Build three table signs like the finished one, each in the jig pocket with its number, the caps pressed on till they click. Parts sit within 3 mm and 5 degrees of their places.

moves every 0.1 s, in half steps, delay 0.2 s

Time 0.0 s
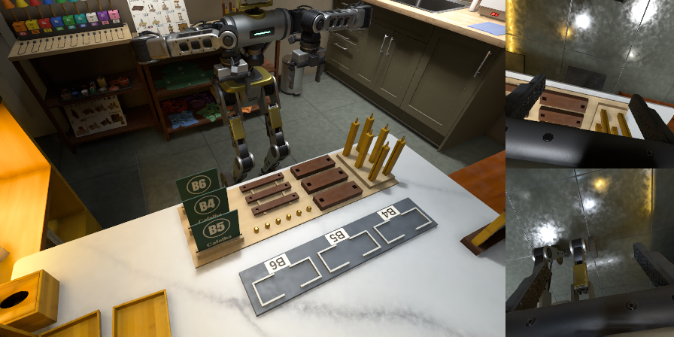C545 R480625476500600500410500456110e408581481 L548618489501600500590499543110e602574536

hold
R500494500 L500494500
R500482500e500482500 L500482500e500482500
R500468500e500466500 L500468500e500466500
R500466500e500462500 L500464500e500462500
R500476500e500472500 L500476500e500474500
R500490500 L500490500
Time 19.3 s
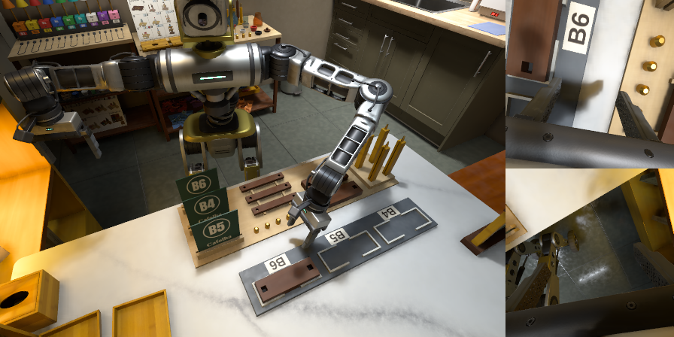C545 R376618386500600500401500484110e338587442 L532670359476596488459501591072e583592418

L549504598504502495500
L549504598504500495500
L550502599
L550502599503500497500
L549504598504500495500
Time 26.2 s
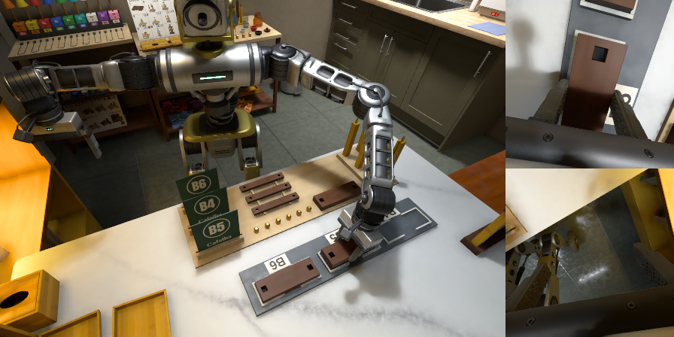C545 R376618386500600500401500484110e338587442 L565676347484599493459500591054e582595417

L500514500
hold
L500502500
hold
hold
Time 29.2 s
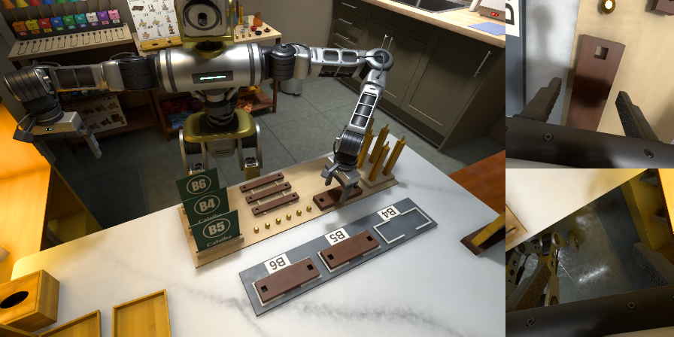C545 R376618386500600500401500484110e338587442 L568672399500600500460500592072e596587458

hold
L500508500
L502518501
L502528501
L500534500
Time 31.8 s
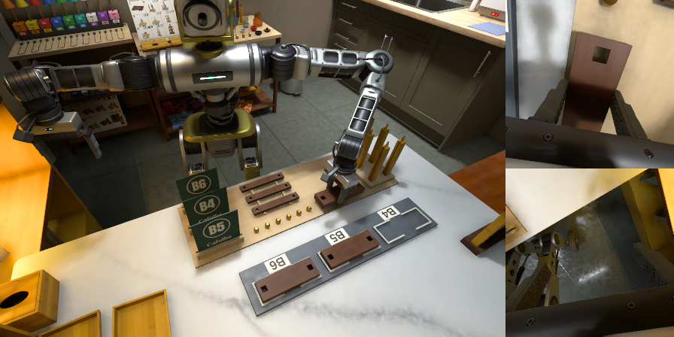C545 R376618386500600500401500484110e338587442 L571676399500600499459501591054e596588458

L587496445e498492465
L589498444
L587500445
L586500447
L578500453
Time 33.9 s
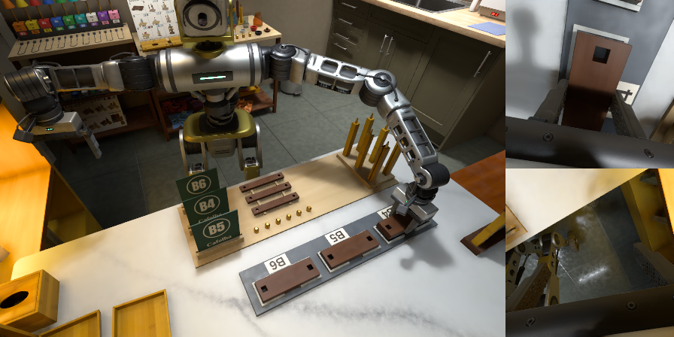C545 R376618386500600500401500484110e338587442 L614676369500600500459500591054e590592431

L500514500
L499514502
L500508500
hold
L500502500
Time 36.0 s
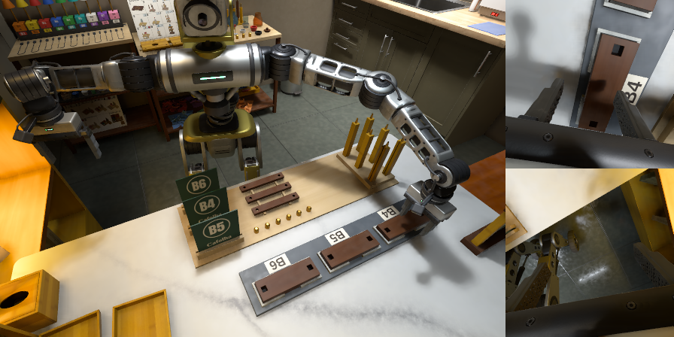C545 R376618386500600500401500484110e338587442 L618664363501600500459500591063e588590425

L488424568
L486422569502500501496
L485424571
L485428574502500501496
L485436581
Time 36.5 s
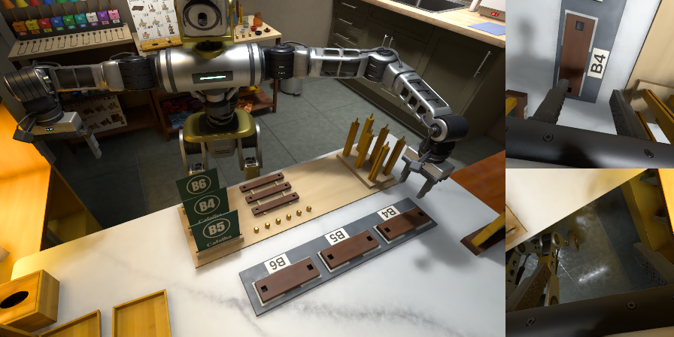C545 R376618386500600500401500484110e338587442 L614643381501600500459500591055e596582449

L487446588502500501497
L489464595
L489480598e484532588
L491494589e480536577
L491506573
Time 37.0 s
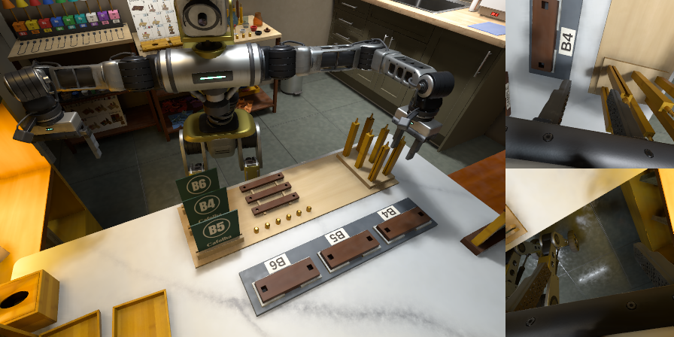C545 R376618386500600500401500484110e338587442 L610629405501600500459500591048e595585472

L494514547
L497516526500500500497
L499510510
L500504503
hold
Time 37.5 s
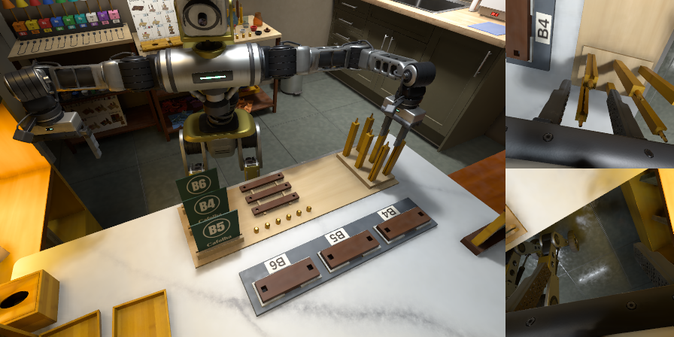C545 R376618386500600500401500484110e338587442 L609631419501600500459500591045e591591487

hold
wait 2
L500510500
L500524500
L500540500502502501500
L500552500
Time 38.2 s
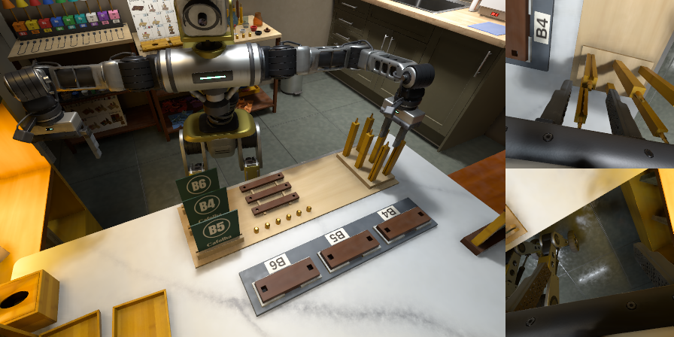C545 R376618386500600500401500484110e338587442 L609633419500600500459500591045e591591488

L498556499
L498552499
L500538500e499506502
L500524500
L500512500
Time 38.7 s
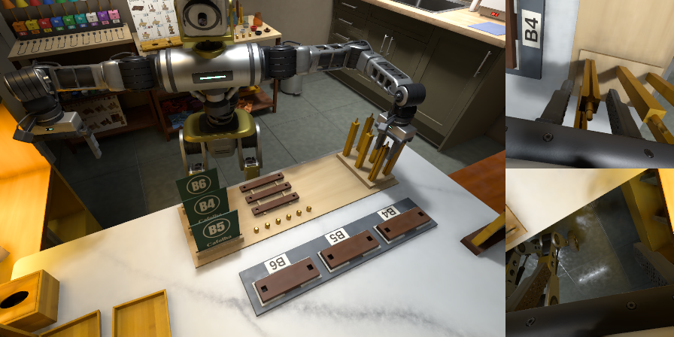C545 R376618386500600500401500484110e338587442 L608647419500600501460499592045e590591489

hold
hold
L500498500500500500460
L500500500500500500460
L500500500500500500460
hold
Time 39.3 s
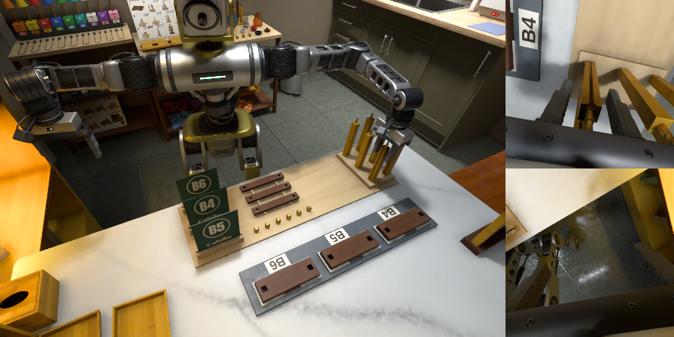C545 R376618386500600500401500484110e338587442 L608649419500600501460499592040e590592489

hold
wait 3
L500486500
L500466500
L501436498
L504414493
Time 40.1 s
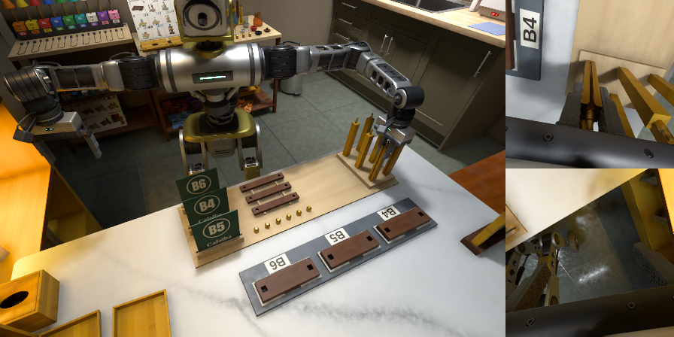C545 R376618386500600500401500484110e338587442 L609647419500600501460499592019e590591489

L510420482
L519440471
L533474452
L544504432
L551522420
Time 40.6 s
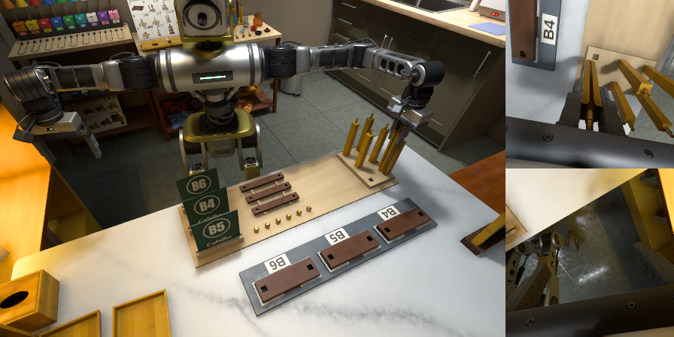C545 R376618386500600500401500484110e338587442 L612628414500600500460499592019e592589484

L556530414
L557536412
L557536412
L552534421e486484398
L544530435e481488404
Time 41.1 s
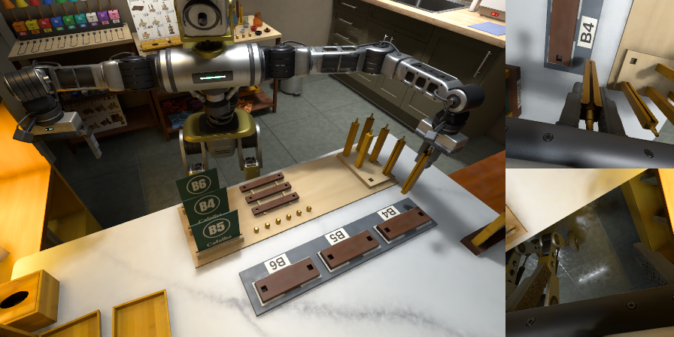C545 R376618386500600500401500484110e338587442 L626635392499600501460499592019e596582460

L533518454498500496500
L520512473
L510506488
hold
hold
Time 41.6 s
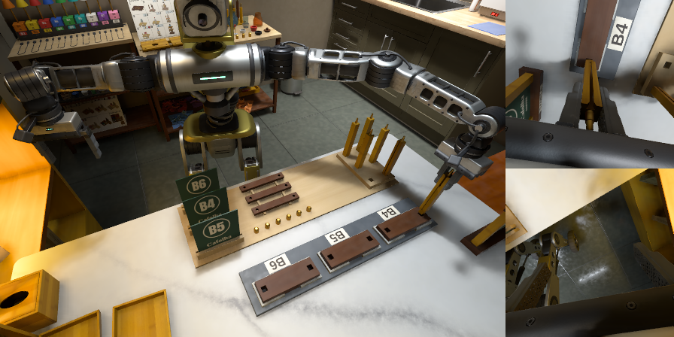C545 R376618386500600500401500484110e338588442 L635641378500600500460500592019e593580437

hold
L500502500
L500506500
L500508500
L500510500
L500516500
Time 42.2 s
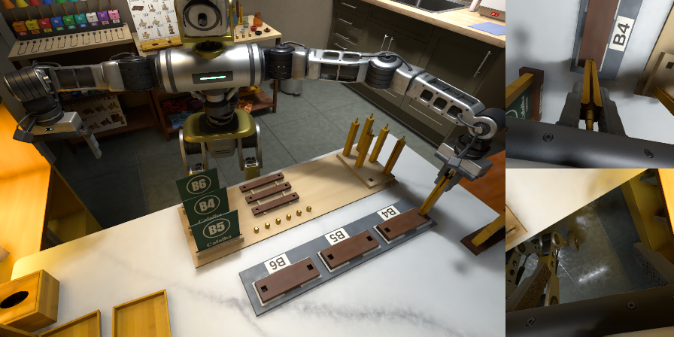C545 R376618386500600500401500484110e338588442 L636642378501600500460500592019e593581436

L500520500
L500520500
L500518500
hold
L500504500
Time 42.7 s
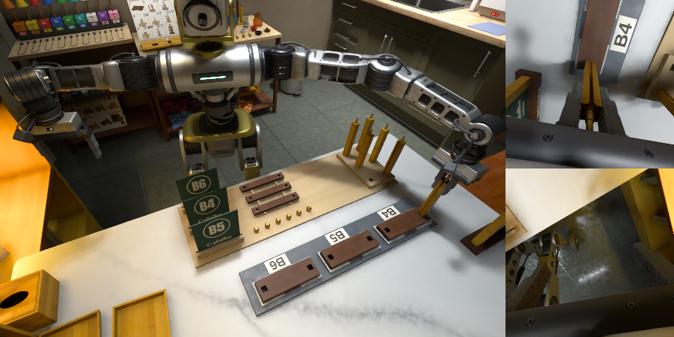C545 R376618386500600500401500484110e338588442 L635646378500600500460500592019e593582436

R500500500
hold
L500500500
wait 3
L500500500500500500526
hold
hold
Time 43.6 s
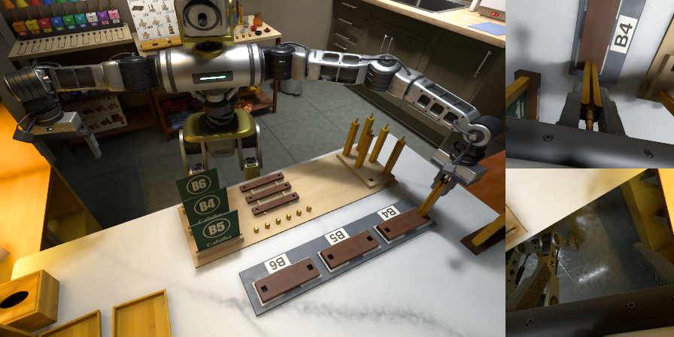C545 R376618386500600500401500484110e338588442 L635647378501600500460500592019e593583436

hold
hold
L500490500
L500476500
L502448501
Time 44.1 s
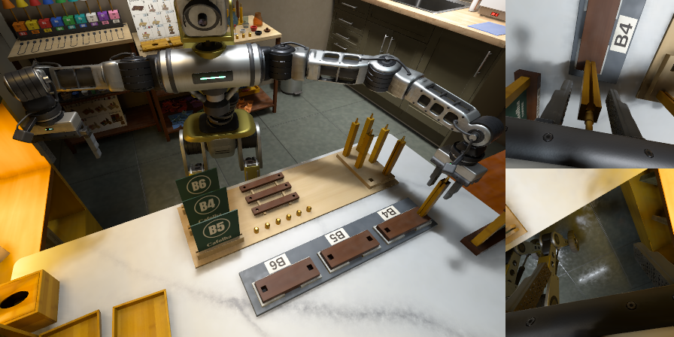C545 R376618386500600500401500484110e338588442 L635647378501600500460500592045e593583436

L500420503
L498408509
L496410515
L494432523
L492460535
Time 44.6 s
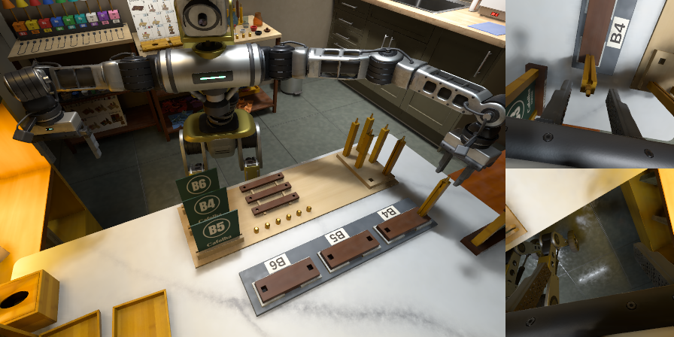C545 R376618386500600500401500484110e338588442 L635630379501600500460500592045e593577438

L488488558
L484508578
L479522591
L476528597
L478528599500500503500
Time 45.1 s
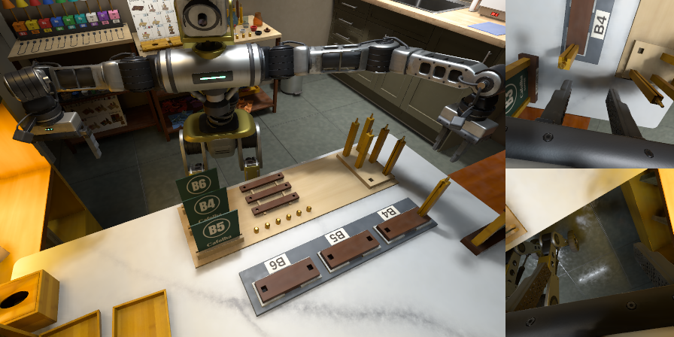C545 R376618386500600500401500484110e338588442 L632621392501600500460500592045e596578454

L478526599
L480522590e479546581
L482516578
L488514552
L494516526500498500500
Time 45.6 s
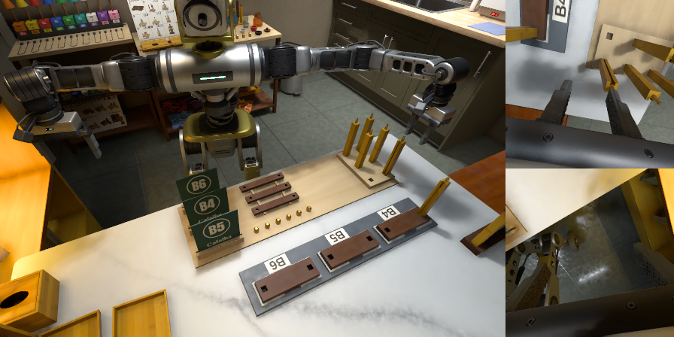C545 R376618386500600500401500484110e338588442 L626628419500600500460500592045e593590481

L498512509
L500506503
hold
hold
L500510500
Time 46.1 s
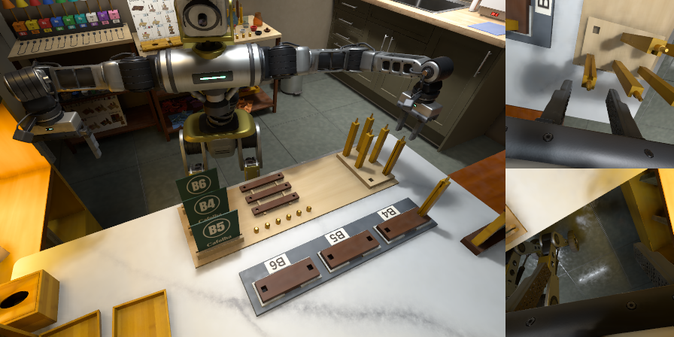C545 R376618386500600500401500484110e338588442 L624631426500600500459500591045e590594488

L500524500
L501542498
L501554498502502501500
L500556500
L500550500
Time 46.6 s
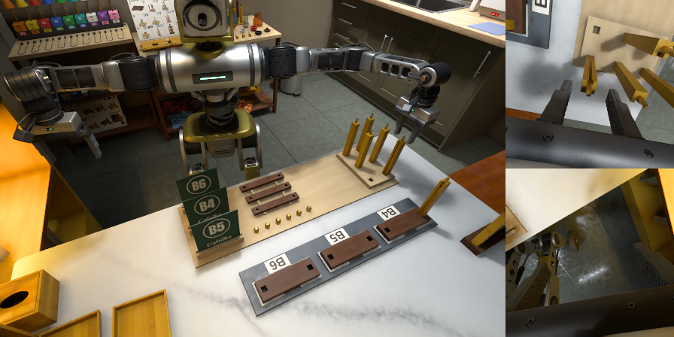C545 R376618386500600500401500484110e338588442 L624637426500600500459500591045e590594489

L500538500
L500524500
hold
L500502500
L500500500500500500460
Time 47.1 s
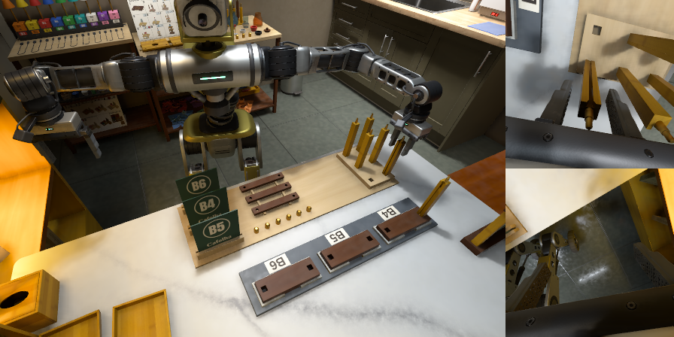C545 R376618386500600500401500484110e338588442 L624649426500600501460499592045e590594489

L500500500500500500460
L500500500500500500469
hold
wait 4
L500486500
L500468500
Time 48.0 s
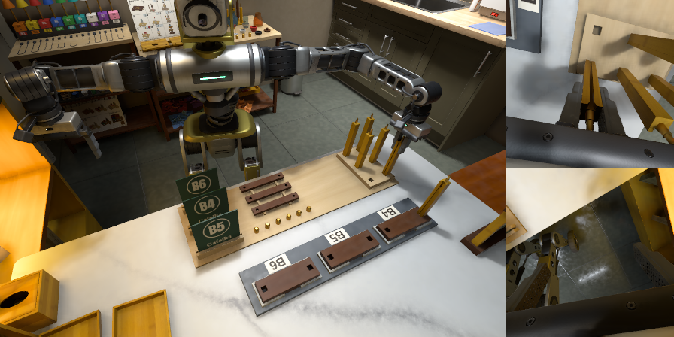C545 R376618386500600500401500484110e338588442 L624649426500600501460499592019e590594489

L500442497
L498420493
L492420485e508496481
L485436474
L476464457
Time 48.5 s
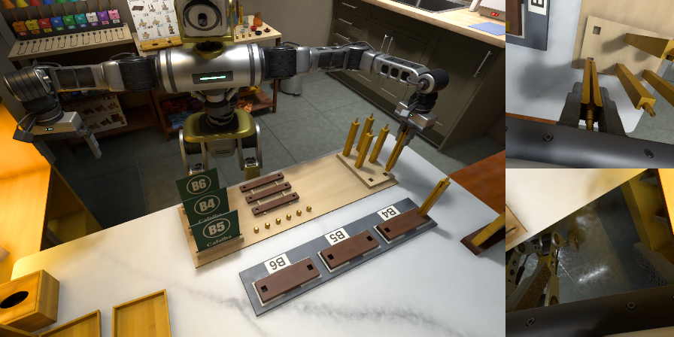C545 R376618386500600500401500484110e338588442 L624637426500600500460499592019e590592488

L467490439
L457506423
L451512412
L448514410
L451514409
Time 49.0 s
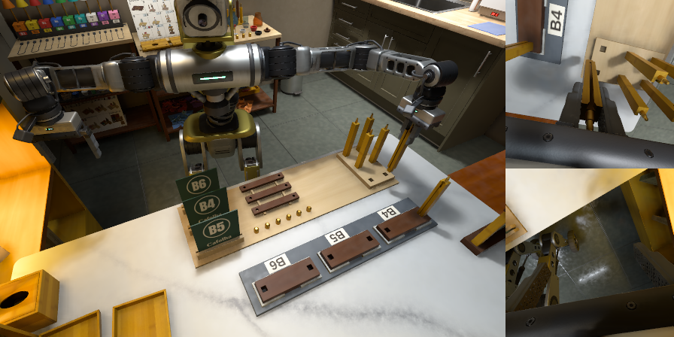C545 R376618386500600500401500484110e338588442 L617629412500600501460499592019e594588478

L451514409
L448516410
L449516411e494472420
L451514409
L452512408
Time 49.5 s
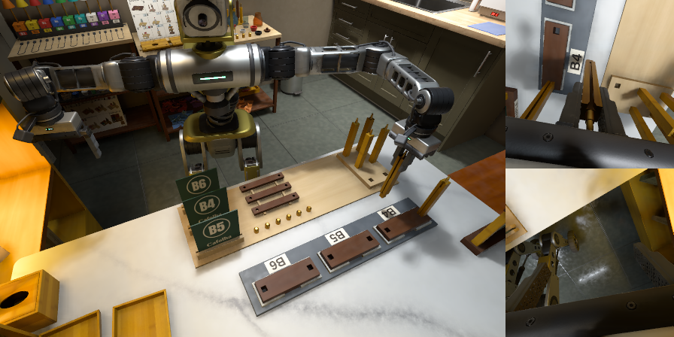C545 R376618386500600500401500484110e338588442 L603633387500600501460499591019e596581458

L451516412
L457518423
L466518438
L476518460
L488516480498500499500
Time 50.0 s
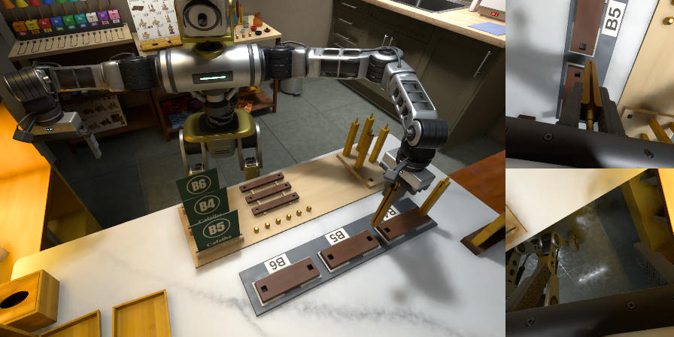C545 R376618386500600500401500484110e338588442 L590637362500600501460499591019e591577434

L496510492
hold
hold
hold
hold
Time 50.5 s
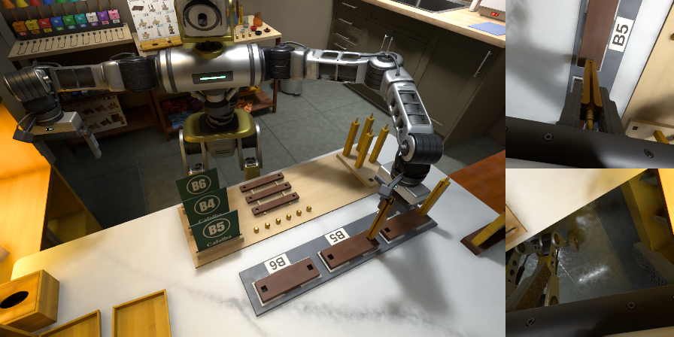C545 R376618386500600500401500484110e338588442 L587641356501600500460500591019e589577428

L502502501
L502506501
L502510501
L500510500
L500514500
L500518500
L500520500
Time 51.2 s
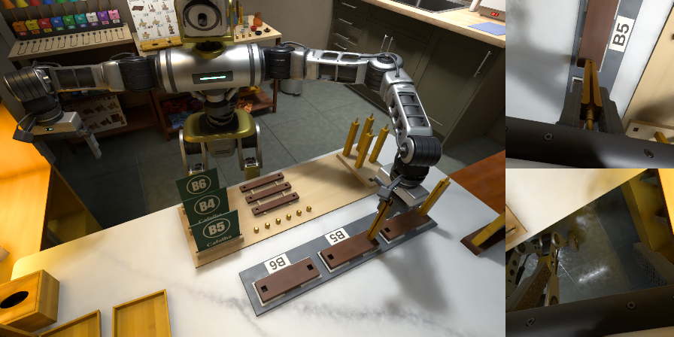C545 R376618386500600500401500484110e338588442 L587643357500600500460500591019e589578428

L500518500
L500512500
hold
L500502500
hold
L500502500500500500526
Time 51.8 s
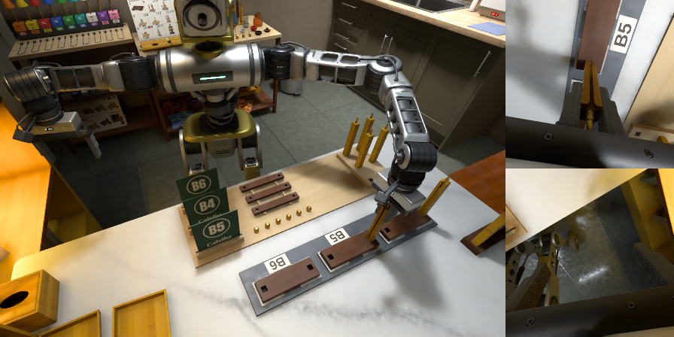C545 R376618386500600500401500484110e338588442 L587647357500600500460500591019e589580428

hold
hold
hold
L500498500
L500484500
L500464500
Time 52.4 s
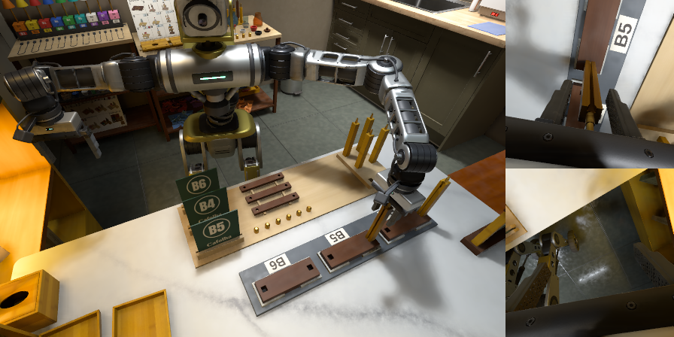C545 R376618386500600500401500484110e338588442 L587647357500600500460500591045e589580427

L499434502
L498412506
L494404513e501462514
L490410525
L484440541
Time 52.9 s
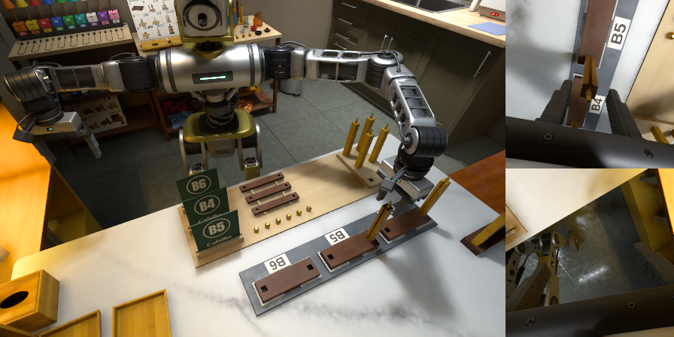C545 R376618386500600500401500484110e338588442 L587634357500600500460500591045e589576429

L483474558
L492496582
L505506600
L517512608
L525514607
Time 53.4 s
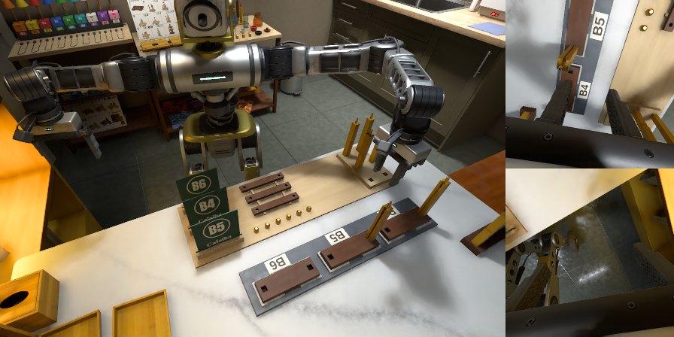C545 R376618386500600500401500484110e338588442 L583620371501600500460500591045e593573442

L532514605
L534514606
L535514608
L534514606
L532516605
